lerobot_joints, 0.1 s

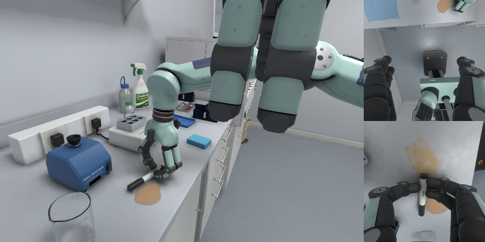R joints -11 71 10 42 -52 83 -165, 786 -30 913, 6 6 -100, -97 24 -4, 9, tips 0 -19 159, 15 13 161, -15 13 161. L joints -19 16 1 80 -55 110 76, 536 189 1265, 0 0 -100, 0 -100 0, 152, tips 0 92 177, 15 -91 178, -15 -91 178. Torso joints 528. Camera 530 399 1290, 36 -85 -38, -91 -41 5
{"right_j1.pos": -11.2, "right_j2.pos": 71.2, "right_j3.pos": 10.4, "right_j4.pos": 42.4, "right_j5.pos": -52.4, "right_j6.pos": 83.0, "right_j7.pos": -165.2, "right_grip.pos": 6, "right_thumb_x.pos": 0.0, "right_thumb_y.pos": -18.9, "right_thumb_z.pos": 159.1, "right_index_x.pos": 15.2, "right_index_y.pos": 12.9, "right_index_z.pos": 160.5, "right_middle_x.pos": -15.2, "right_middle_y.pos": 13.0, "right_middle_z.pos": 160.5, "left_j1.pos": -19.2, "left_j2.pos": 16.4, "left_j3.pos": 1.1, "left_j4.pos": 80.4, "left_j5.pos": -54.7, "left_j6.pos": 110.1, "left_j7.pos": 75.8, "left_grip.pos": 100, "left_thumb_x.pos": 0.0, "left_thumb_y.pos": 92.1, "left_thumb_z.pos": 176.5, "left_index_x.pos": 15.2, "left_index_y.pos": -90.7, "left_index_z.pos": 178.0, "left_middle_x.pos": -15.2, "left_middle_y.pos": -90.6, "left_middle_z.pos": 178.0, "t1.pos": 528.0}

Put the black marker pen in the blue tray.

{"right_j1.pos": -11.5, "right_j2.pos": 70.7, "right_j3.pos": 10.2, "right_j4.pos": 41.8, "right_j5.pos": -52.5, "right_j6.pos": 84.2, "right_j7.pos": -165.9, "right_grip.pos": 0, "right_thumb_x.pos": 0.0, "right_thumb_y.pos": -14.9, "right_thumb_z.pos": 157.2, "right_index_x.pos": 15.2, "right_index_y.pos": 10.8, "right_index_z.pos": 158.9, "right_middle_x.pos": -15.2, "right_middle_y.pos": 10.0, "right_middle_z.pos": 159.3, "left_j1.pos": -19.2, "left_j2.pos": 16.4, "left_j3.pos": 1.1, "left_j4.pos": 80.4, "left_j5.pos": -54.7, "left_j6.pos": 110.1, "left_j7.pos": 75.8, "left_grip.pos": 100, "left_thumb_x.pos": 0.0, "left_thumb_y.pos": 92.1, "left_thumb_z.pos": 176.5, "left_index_x.pos": 15.2, "left_index_y.pos": -90.7, "left_index_z.pos": 178.0, "left_middle_x.pos": -15.2, "left_middle_y.pos": -90.7, "left_middle_z.pos": 178.0, "t1.pos": 528.0}
